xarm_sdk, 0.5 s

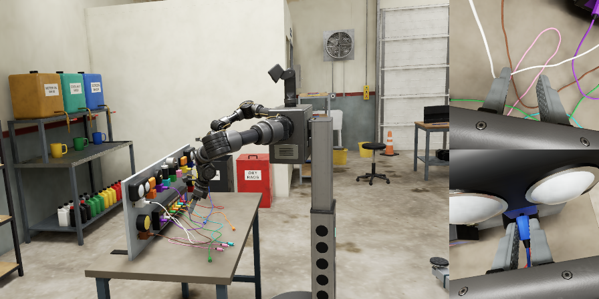R 718 -267 1057, 59 7 -80, 12 -99 0, 15. L 459 419 984, 41 11 -91, 26 -97 0, 33. Base. Camera -305 2064 1584, 33 -93 -17, -94 -32 -5
right.set_servo_cartesian([718.4, -267.3, 1056.6, 179.9, -36.7, 7.2])
right.set_gripper_position(113)
left.set_servo_cartesian([459.4, 419.2, 984.4, -179.9, -25.2, 14.9])
left.set_gripper_position(256)
base.move(0.0, 0.0, 0.0)

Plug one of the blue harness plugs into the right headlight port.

right.set_servo_cartesian([737.0, -265.3, 1057.2, 180.0, -38.5, 7.0])
right.set_gripper_position(64)
left.set_servo_cartesian([462.4, 419.4, 982.7, -179.8, -25.0, 14.9])
base.move(-0.1, 0.0, 0.0)
